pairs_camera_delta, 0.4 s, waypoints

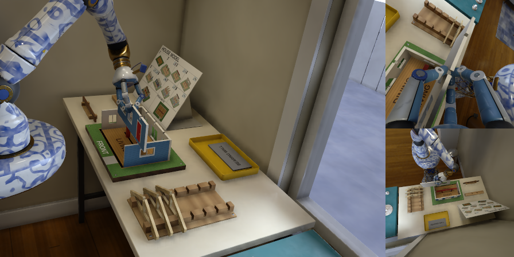R -212 -67 1291, 23 96 -18, -88 12 -46, 3, tips 0 -12 146, 6 6 143, -5 6 144. Base. Camera 764, 13 -88 -46

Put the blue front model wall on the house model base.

position x=-97 y=-27 z=+58 rotation rx=+0.6 ry=-0.4 rz=-0.6 grip=+6 thumb thumb_x=+0 thumb_y=+20 thumb_z=-12 index index_x=-18 index_y=-14 index_z=-15 middle middle_x=+19 middle_y=-14 middle_z=-16 | base forward=+0 left=+0 turn_left=+0.0
